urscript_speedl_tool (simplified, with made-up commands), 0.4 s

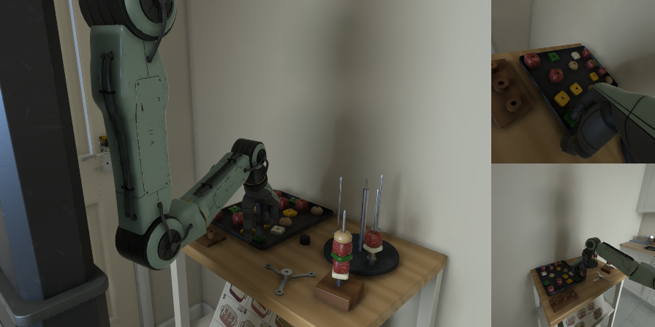R 16 544 1013, -11 97 -21, 46 24 86, 26, tips 20 24 149, 20 85 150, 8 52 89, -13 48 79. Base. Camera 584, 0 32 95, 100 1 0

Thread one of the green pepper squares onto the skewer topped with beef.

speedl(in_tool([-0.001, 0.037, -0.009, 0.00, 0.00, 0.00]), a=5)
rq_move(193)
set_thumb([0.000, 0.000, 0.000])
set_index([-0.001, 0.004, 0.001])
set_middle([0.000, 0.000, 0.000])
set_ring([0.000, 0.000, 0.000])
set_base([0.000, 0.000, 0.000])
